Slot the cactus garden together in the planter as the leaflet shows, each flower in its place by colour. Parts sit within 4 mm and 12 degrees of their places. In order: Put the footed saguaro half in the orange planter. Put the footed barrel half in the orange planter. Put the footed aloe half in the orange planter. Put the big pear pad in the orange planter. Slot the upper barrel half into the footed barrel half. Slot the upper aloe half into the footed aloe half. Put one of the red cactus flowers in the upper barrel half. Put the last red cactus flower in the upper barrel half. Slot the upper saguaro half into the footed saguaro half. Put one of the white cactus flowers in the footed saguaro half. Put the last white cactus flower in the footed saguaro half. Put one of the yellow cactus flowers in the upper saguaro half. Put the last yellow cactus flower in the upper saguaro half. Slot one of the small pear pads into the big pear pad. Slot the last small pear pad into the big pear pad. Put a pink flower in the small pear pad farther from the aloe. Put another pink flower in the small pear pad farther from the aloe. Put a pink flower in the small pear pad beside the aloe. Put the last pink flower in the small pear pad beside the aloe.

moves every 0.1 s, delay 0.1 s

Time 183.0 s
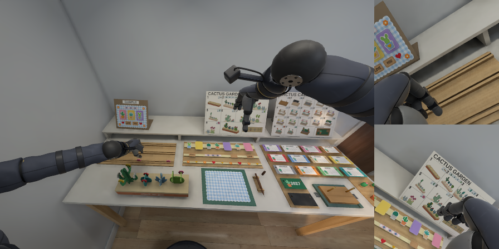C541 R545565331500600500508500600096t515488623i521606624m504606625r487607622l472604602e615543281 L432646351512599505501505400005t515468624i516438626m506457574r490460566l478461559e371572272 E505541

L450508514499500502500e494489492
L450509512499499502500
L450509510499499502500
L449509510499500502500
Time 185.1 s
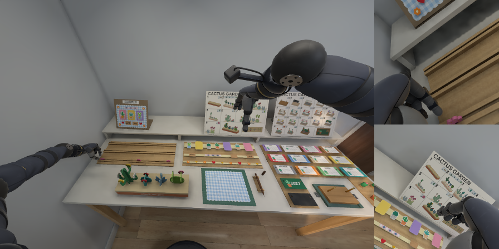C541 R545565331500600500508500600096t515488623i521606624m504606625r487607622l472604602e615543281 L358670362504600500502500400005t515468624i516438626m506457574r490460566l478461559e375581273 E505541

L500513500
L500507500
hold
hold
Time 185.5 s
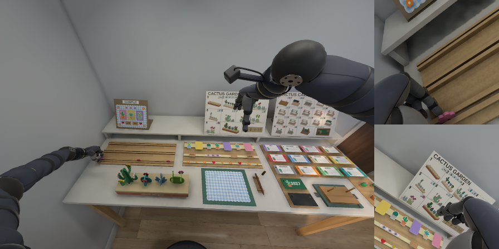C541 R545565331500600500508500600096t515488623i521606624m504606625r487607622l472604602e615543280 L359675362504600500501500400005t515468624i516438626m506457574r490460566l478461559e378586275 E505541

Lt500497500i501505500
Lt500496500i501506500
Li501506500
Lt500496500i500501499
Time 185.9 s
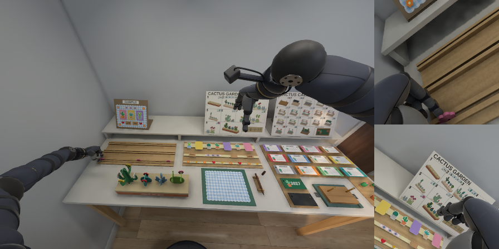C541 R545565331500600500508500600096t515488623i521606624m504606625r487607622l472604602e615543281 L359675362504600500501500400001t515465624i516442626m506457574r490460566l478461559e378586275 E505541

Lt500496500
hold
Lt499496500
Lt499496500i499499500
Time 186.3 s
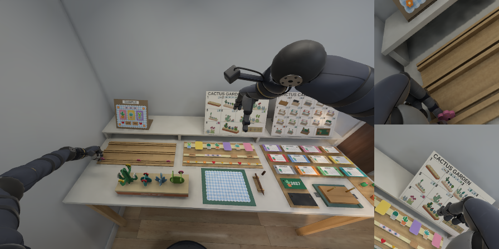C541 R545565331500600500508500600096t515488623i521606624m504606625r487607622l472604602e615543281 L358675362504600500501500400000t516461624i516443625m506456574r490460566l478461559e378586275 E505541

Lt500499500
Lt500495498i500505499m500500499r500500499l501500499
L500500501t500494497i501506498m500500497r500500497l501500497
L500494500e496492501
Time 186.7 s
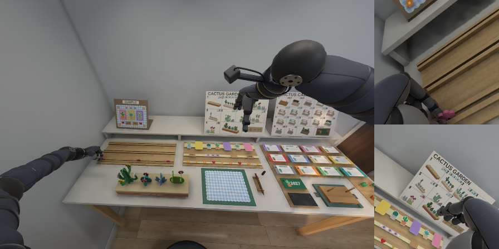C541 R545565331500600500508500600096t515488623i521606624m504606625r487607622l472604602e615543281 L358675362504600500501500400000t515460624i516443625m506456574r490460565l479461559e378586275 E505541

L502487500m500500497r500500497
L513482500i501505499m500500497r500500497l500500498
L527481498m500500497l500500498
L537481496t501495499m500500497r500500497l500499498
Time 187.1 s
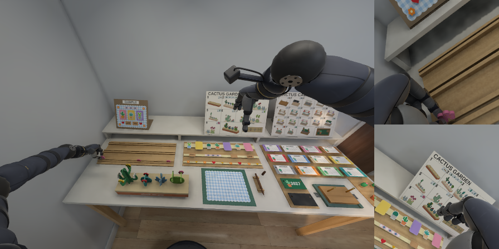C541 R545565331500600500508500600096t515488623i521606624m504606625r487607622l472604602e616543280 L362670362504600500501500400000t515459624i516444625m506456570r491460562l479461556e375580273 E505541

L542483494500499500500m500500497l500499498
L543485494
L542487494t501494498m500500497r499499498l500499498
L542487493
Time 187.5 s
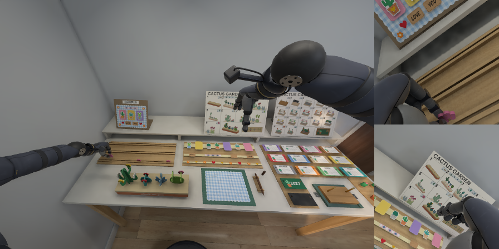C541 R545565331500600500508500600096t515488623i521606624m504606625r487607622l472604602e615543281 L380663360504600500501500400000t515459624i516444625m506456567r491460559l479460554e370569271 E505541

L545486492
L549485491501499500500i501506498m500499499r500498499
L550485490
L550486489e502500504
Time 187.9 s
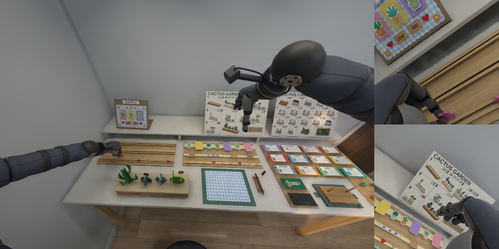C541 R545565331500600500508500600096t515488623i521606624m504606625r487607622l472604602e616543281 L400656356503600501502501400000t515459624i517444625m506455564r490458558l478459552e369567269 E505541

L550486488500500500500e503499507
L549486487e504501508
L549487485500500500500e506505510
L549487483e508505513
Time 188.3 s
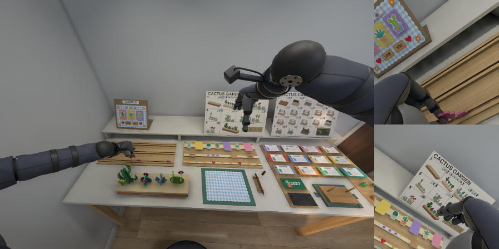C541 R545565331500600500508500600096t515488623i521606624m504606625r487607622l472604602e615543281 L422650351503600502503502400000t515459624i517444625m506455564r490458557l478459552e370568271 E505541

L549488481501499500500e509505515
L549487481
L548488480
L547489479
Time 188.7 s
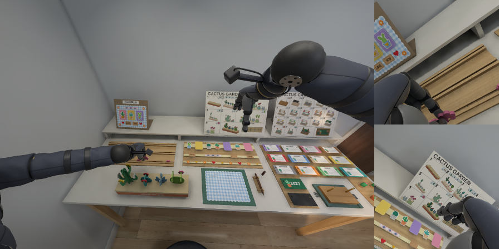C541 R545566331500600500508500600096t515488623i521606624m504606625r487607622l472604602e615543281 L443645343503600503504503400000t515459624i517444625m506455564r490458557l478459552e374570277 E505541

L547489477
L547489476500500501500e525509528
L546490475
L546490474501500500500
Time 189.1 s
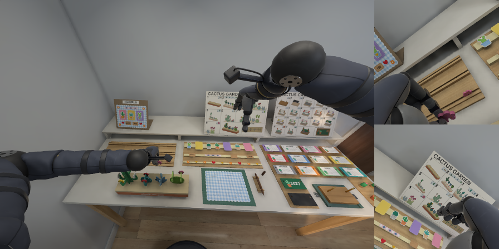C541 R545566331500600500508500600096t515488623i521606624m504606625r487607622l472604602e616543281 L463640332502600503504503400000t515459624i517444625m506455564r490458557l478459552e383575288 E505541

L545491473
L543493474500499500500e541515526
L538496476e541513523
L530500480e534511516
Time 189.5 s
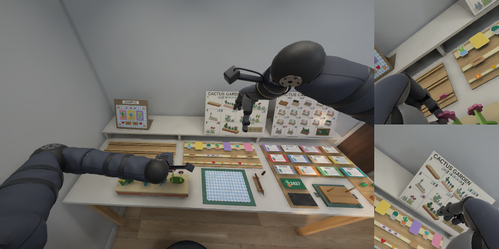C541 R545565331500600500508500600096t515488623i521606624m504606625r487607622l472604602e615543281 L482636321503600504505504400000t515459624i517444625m506455564r490458557l478459552e399582299 E505541

L518507488e520510507
L507510495
L501506498
L500502499500501500500
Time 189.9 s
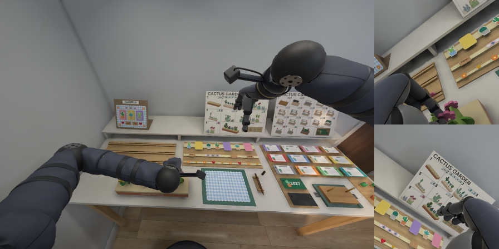C541 R545565331500600500508500600096t515488623i521606624m504606625r487607622l472604602e615543281 L488639316502600504505504400000t515459624i517444625m506455564r490458557l478459552e408586303 E505541

hold
hold
L500503500501498500500
L499506499502497500500
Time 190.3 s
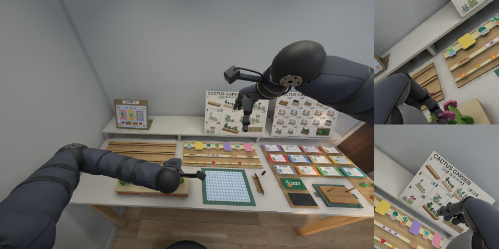C541 R545565331500600500508500600096t515488623i521606624m504606625r487607622l472604602e615543281 L489639316502600504504504400000t515459624i517444625m506455564r490458557l478459552e409586303 E505541

L499507499502498501500
L500506500
L500506500
L500506499
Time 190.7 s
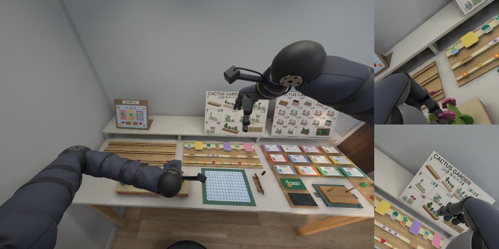C541 R545565331500600500508500600096t515488623i521606624m504606625r487607622l472604602e615543281 L488642316501600506507506400000t515459624i517444625m506455564r490458557l478459552e410588303 E505541

hold
L500501500
hold
hold
L500505499
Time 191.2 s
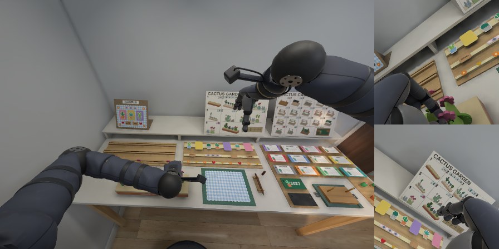C541 R545565331500600500508500600096t515488623i521606624m504606625r487607622l472604602e615543281 L488643316501600506507506400000t515459624i517444625m506455564r490458557l478459552e410589302 E505541

L500509499t502494499
L500509499
L500505500
L500503499
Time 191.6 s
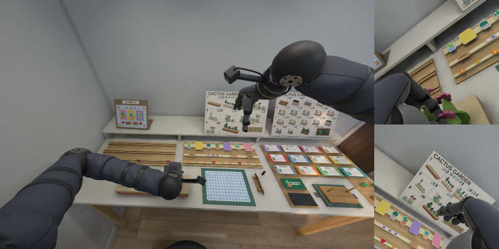C541 R545565331500600500508500600096t515488623i521606624m504606625r487607622l472604602e615543281 L488646316501600506507506400000t516459624i517444625m506455564r490458557l478459552e410591302 E505541

L500501498
L500500498
hold
hold
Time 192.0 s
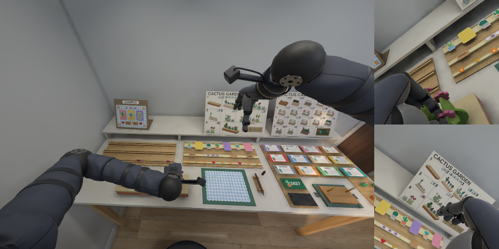C541 R545565331500600500508500600096t515488623i521606624m504606625r487607622l472604602e615543281 L488647316501600506507506400000t516459625i517444625m506455564r490458557l478459552e410591301 E505541

hold
Lt500497499i500503499
Lt499500500i500501500
Lt500502500i500498500
Lt500503500i500497500
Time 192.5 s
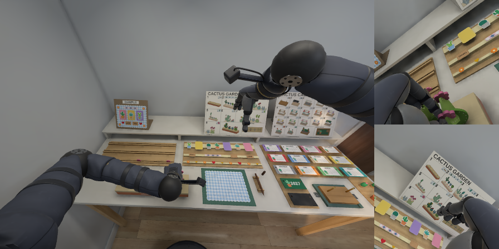C541 R545565331500600500508500600096t515488623i521606624m504606625r487607622l472604602e615543281 L488647316501600506507506400000t516460625i516444625m506455564r490458557l478459552e410591301 E505541

Lt501504500i500496500
Lt500507500i499494500m500500502r500500502l500500502
Li499497500m500501505r500500503l500500503
Lm500500504r500500504l500501503
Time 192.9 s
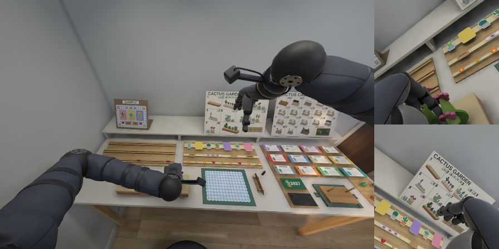C541 R545565331500600500508500600096t515488623i521606624m504606625r487607622l472604602e615543281 L488647316501600506507506400004t516466625i516439625m507455565r490458558l478459553e410591301 E505541

Lm500501506r500500504l500500503
Lm500501505r500503504l500500502
L500496500r500502504l500500502
L500490500m500500502r500501503
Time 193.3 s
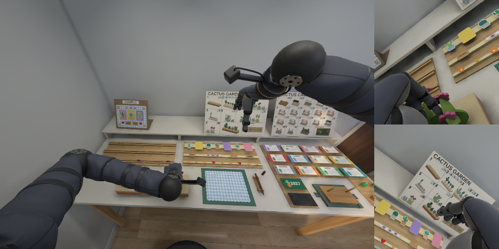C541 R545565331500600500508500600096t515488623i521606624m504606625r487607622l472604602e615543281 L488647316501600506507506400006t516468625i516438625m507457572r490459563l478459557e410591301 E505541

L497484504500500499500m500500502r500500502l500500501e496489503
L493480512t499500499
L487485523499500498500l501500501
L481498535498501497500l501502502
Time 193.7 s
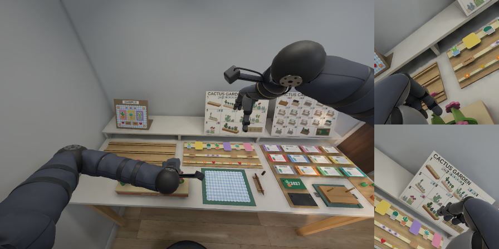C541 R545565331500600500508500600096t515488623i521606624m504606625r487607622l472604602e615543281 L487640319503600506507506400005t515468624i516438625m507457574r490460566l478459558e408587302 E505541

L477510542498502496500
L476516543498502495500l500501501e474489487
L476521542499502495500e480491489
L478524541499502495500
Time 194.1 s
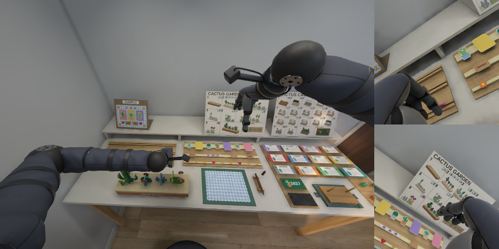C541 R545565331500600500508500600096t515488623i521606624m504606625r487607622l472604602e616543281 L478644337509600502505502400005t515468624i516438625m507457574r490460566l479461560e397582298 E505541

L479528538498502495500
L479531536498501495500
L482533531499501496500
L488533522
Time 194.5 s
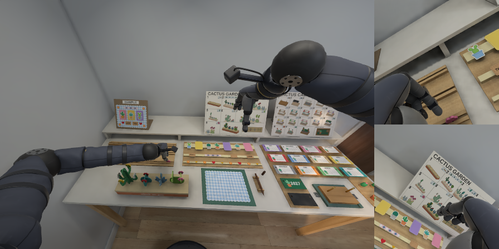C541 R545565331500600500508500600096t515488623i521606624m504606625r487607622l472604602e615543281 L468657353515599499503499400006t515468624i516438625m507457574r490460566l478461560e393582294 E505541

L494528513500501499500
L498522505e506508501
L500514501e504505501
L500506499e502503500
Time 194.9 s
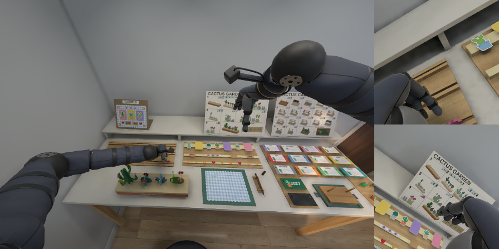C541 R545565331500600500508500600096t515488623i521606624m504606625r487607622l472604602e615543280 L466667358517599498501498400006t515468624i516438625m507457574r490460566l478461560e395586294 E505541

Le500501499
hold
hold
L500508500501500499500
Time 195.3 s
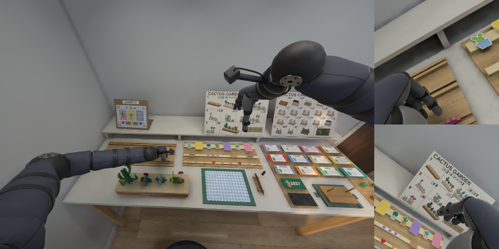C541 R545565331500600500508500600096t515488623i521606624m504606625r487607622l472604602e615543281 L466668358517599499501498400006t515468624i516438625m507457574r490460566l478461560e396587294 E505541

L500516500
L500518500
L500513500
L500507500
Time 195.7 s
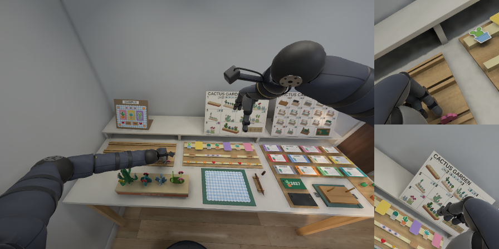C541 R545565331500600500508500600096t515488623i521606624m504606625r487607622l472604602e615543281 L466674358518598499501499400006t515468624i516438625m507457574r490460566l478461560e397590294 E505541

hold
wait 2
Lt500497500i500504500
hold
Li500504500
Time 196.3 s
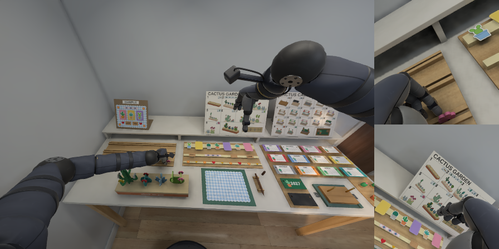C541 R545565331500600500508500600096t515488623i521606624m504606625r487607622l472604602e615543281 L466675358518598500501499400005t515468624i516439625m507457574r490460566l478461560e397591293 E505541

Lt500497500i501505500
hold
Lt500497501i501505500
Lt500497501i501505500
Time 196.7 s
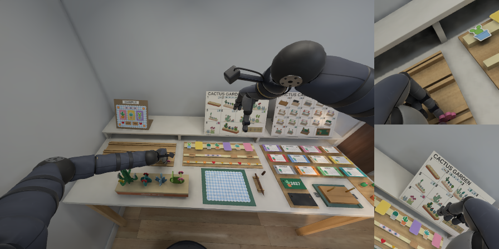C541 R545565331500600500508500600096t515488623i521606624m504606625r487607622l472604602e615543281 L466675358518598500501499400000t515464624i516444626m507457574r490460566l478461560e397591293 E505541

Lt500497500i500501499
Lt500494500i500500499
Lt500496499i500506498
Lt501492497i502512497m500500497r500500498l501500498
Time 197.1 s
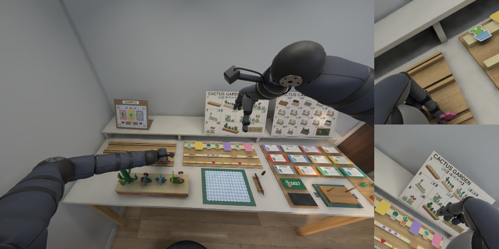C541 R545565331500600500508500600096t515488623i521606624m504606625r487607622l472604602e615543281 L466675358518598500501499400000t515462625i516444626m507457574r490460566l478461560e397591294 E505541

Li502512497r500500497
L500498500m500500497l501500497
L500491499m500500497r500500497
L502481495m500500497r500500497l500500498e493489501
